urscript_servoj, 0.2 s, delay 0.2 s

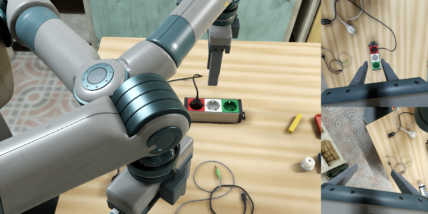R joints 111 8 -92 68 -71 98 -119, 665 9 252, 0 0 -100, 0 100 0, 128. L joints 94 -21 75 108 82 104 124, 525 440 168, 0 0 -100, -55 84 0, 50. Torso joints 611. Camera 824 -180 801, -40 53 -75, 80 60 -1
servoj([1.9313, 0.1383, -1.6131, 1.1881, -1.2438, 1.7099, -2.0756]) # right
rq_move(0) # right
servoj([1.6411, -0.3674, 1.3163, 1.8908, 1.4232, 1.8148, 2.1729]) # left
rq_move(155) # left
set_torso([0.611])

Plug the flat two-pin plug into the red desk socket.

halt
